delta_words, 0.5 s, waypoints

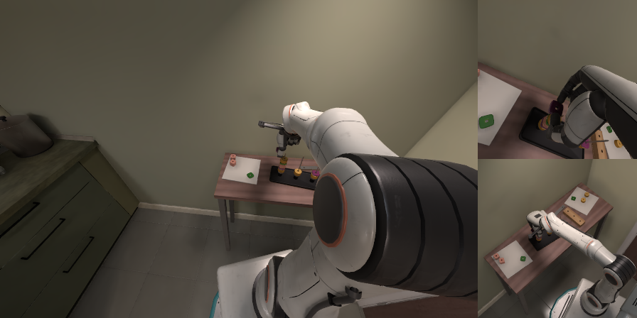R 203 506 593, -1 100 1, 31 -1 95, 14, tips 24 43 154, 25 92 156, 9 64 89, -14 61 79, -31 59 72. Base. Camera 683, 0 68 73, 100 0 0

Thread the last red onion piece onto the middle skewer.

R right 112 up 5 near 28 tipnear 1 cw 1 close 14t500504498i500496499m500500500r500500500l501500501
